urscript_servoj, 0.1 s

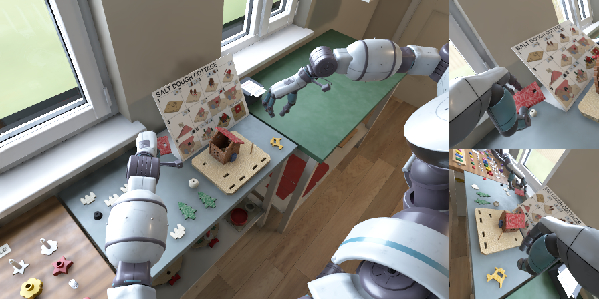R joints 126 74 -98 121 89 -48 1, 642 -267 173, 1 1 -100, 70 71 2, 21, tips 21 37 153, 30 78 155, 6 79 154. L joints 83 54 -57 102 57 -36 22, 842 189 117, 29 -28 -92, -83 40 -38, 32, tips 24 -37 134, 23 -121 154, 9 -56 78. Torso joints 393. Base. Camera 226 533 926, 42 -50 -75, -72 -69 6
servoj([2.1907, 1.2976, -1.7174, 2.1113, 1.5449, -0.8426, 0.0241]) # right
rq_move(210) # right
set_thumb([0.021, 0.037, 0.153]) # right
set_index([0.030, 0.078, 0.155]) # right
set_middle([0.006, 0.079, 0.154]) # right
servoj([1.4570, 0.9404, -1.0027, 1.7791, 1.0003, -0.6334, 0.3919]) # left
rq_move(187) # left
set_thumb([0.024, -0.037, 0.134]) # left
set_index([0.023, -0.121, 0.154]) # left
set_middle([0.009, -0.056, 0.078]) # left
set_torso([0.393])
set_base([0.000, 0.000, 0.0000])

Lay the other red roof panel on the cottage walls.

rq_move(211) # right
set_thumb([0.021, 0.038, 0.153]) # right
set_index([0.030, 0.078, 0.154]) # right
servoj([1.4556, 0.9563, -1.0398, 1.7736, 1.2632, -0.4898, 0.1120]) # left
rq_move(220) # left
set_thumb([0.024, -0.040, 0.131]) # left
set_index([0.023, -0.106, 0.156]) # left
set_base([0.000, 0.000, 0.0003])
